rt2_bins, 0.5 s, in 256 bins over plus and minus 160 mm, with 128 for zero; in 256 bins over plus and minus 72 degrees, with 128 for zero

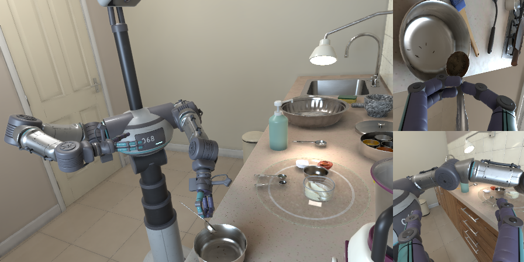R 294 -95 232, -15 99 -7, 99 14 -4, 83, tips 0 -50 96, 8 49 97, -8 49 97. L 557 -21 92, 60 -40 -69, 43 -56 70, 1, tips 0 8 85, 8 -3 84, -8 -6 85. Camera 1018 -223 509, -85 39 -36, 45 88 -12

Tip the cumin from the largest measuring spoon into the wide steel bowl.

0 128 128 128 128 128 128 0 128 128 128 128 128 128 128 128 128 142 129 126 100 113 132 254 128 128 128 128 128 128 128 128 128
